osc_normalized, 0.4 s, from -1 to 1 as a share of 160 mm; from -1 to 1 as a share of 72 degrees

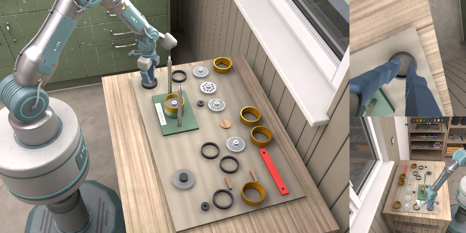R 435 354 37, 1 3 -100, 44 90 3, 19. Base. Camera 492 -837 1182, 3 64 -77, 100 -4 0

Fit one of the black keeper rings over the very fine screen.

[0.000, 0.007, -0.053, -0.002, 0.001, 0.007, 0.18, 0.000, 0.000, 0.000]
